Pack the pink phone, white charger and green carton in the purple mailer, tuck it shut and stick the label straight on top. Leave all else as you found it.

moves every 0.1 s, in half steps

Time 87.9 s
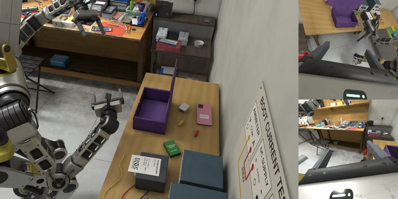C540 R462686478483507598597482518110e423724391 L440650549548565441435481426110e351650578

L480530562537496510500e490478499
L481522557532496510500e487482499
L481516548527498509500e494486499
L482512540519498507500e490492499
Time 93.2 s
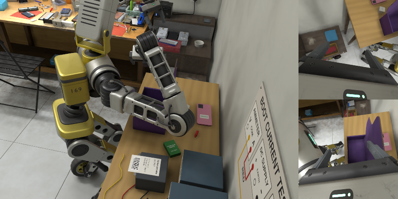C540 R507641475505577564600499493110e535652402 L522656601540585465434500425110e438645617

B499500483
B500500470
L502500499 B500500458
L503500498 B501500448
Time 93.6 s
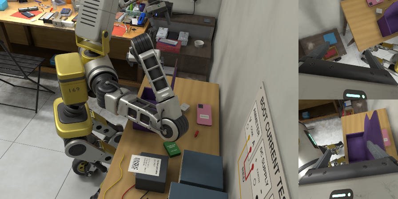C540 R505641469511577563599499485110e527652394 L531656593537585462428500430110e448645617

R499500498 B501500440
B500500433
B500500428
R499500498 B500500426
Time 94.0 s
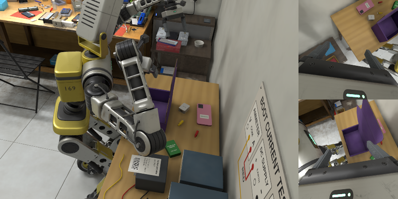C540 R500641455523577559594499465110e506652378 L551656572529585455416500446110e474645612

B500500427
L500500500 B500500429
B500500434
B500500441
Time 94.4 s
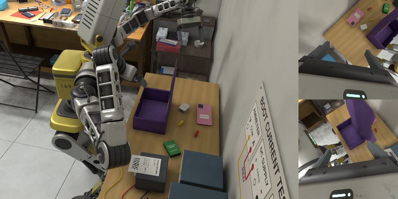C540 R491641443536577553584499446110e480652366 L566656546518585450406500466110e500645601

B500500450
B500500460
L499500503 B500500472
R501500502 B500500484
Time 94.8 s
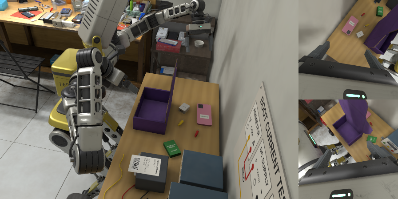C540 R485641436542577548576499435110e464652362 L572656529512585448402500478110e514645593

L499500503
hold
hold
L500500500
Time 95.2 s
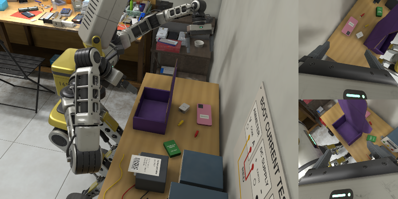C540 R485641436542577548576499435110e463652361 L573656528511585448402500479110e515645592

hold
hold
L504512491500502500500
L507528477500506500500
L513548461500510500500
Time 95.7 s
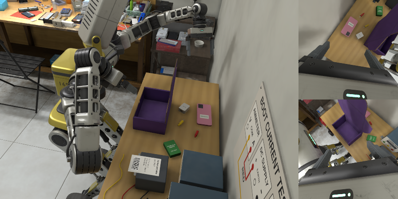C540 R485641436542577548576499435110e463652361 L574660525510585448402500482110e516646591

L519562448500514500500
L519570441498516501500
L521572439497516499488
L521572439499516498500
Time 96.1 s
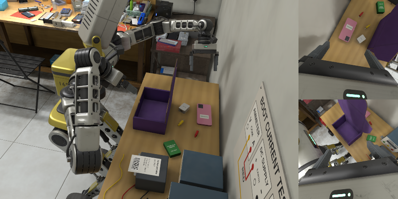C540 R485641436542577548576499435110e463652361 L578676512503584446400500494098e522651585

L519574441500516500500
L519574441500516500500
L516572440497514499500
L513572442497514499500
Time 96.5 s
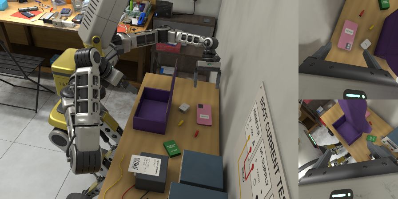C540 R485641436542577548576499435110e463652361 L582692498496584446400500506098e529658575

L511570446500514500500
L508554457500512500500
L505534473499508498500
L501516487
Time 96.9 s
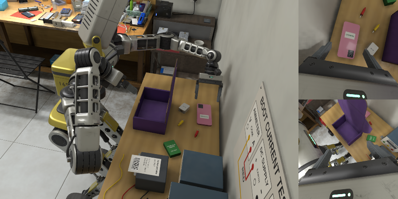C540 R485641436542577548576499435110e463652361 L584703490492584446401500515098e533663566

hold
L500500500500500500500
hold
L500500500
L497510492
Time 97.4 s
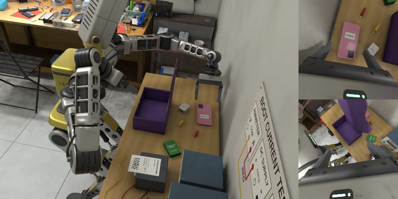C540 R485641436542577548576499435110e463652361 L584703490492584446401500515098e533663566

L495522482e504504491
L492538472e506510484
L492548465e504520481
L490548466e504520481
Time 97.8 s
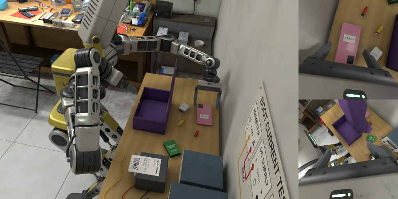C540 R485641436542577548576499435110e463652361 L582711484492584446401500515098e534666563

L494538475
L497526483
L500514488
L500506496
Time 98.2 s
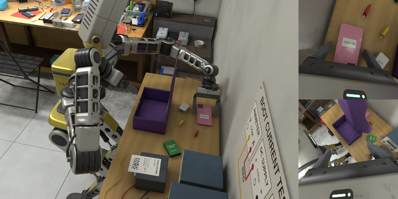C540 R485641436542577548576499435110e463652361 L581717480492584446401500515098e534668560

hold
L500500500500500500460
L500500500500500500460
L500500500500500500462
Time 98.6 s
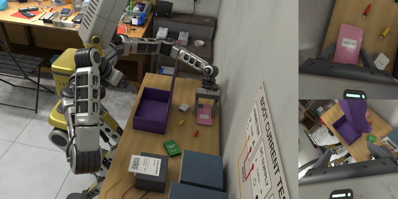C540 R485641436542577548576499435110e463652361 L581717480492584446401500515071e534668560

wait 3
L500498500
L500490500
L498478504
L496464519
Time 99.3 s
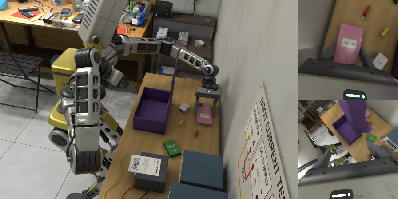C540 R485641436542577548576499435110e463652361 L581715480492584446401500515071e534667561

L491458539
L485462566500502500500
L476470586
L470476595
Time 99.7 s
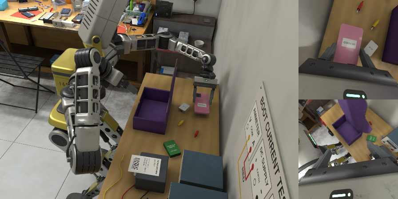C540 R485641436542577548576499435110e463652361 L578707494492584446401501515071e530664573

L465480595
L462482593
L459482592501502502500
L452478589
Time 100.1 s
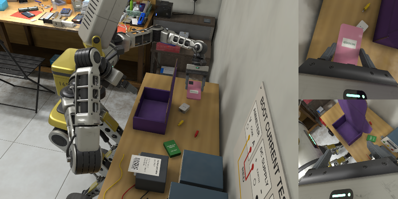C540 R485641436542577548576499435110e463652361 L569703514492584447401500516071e519663590

L446476584498502501500
L437472573498504501500
L427468560
L418468550
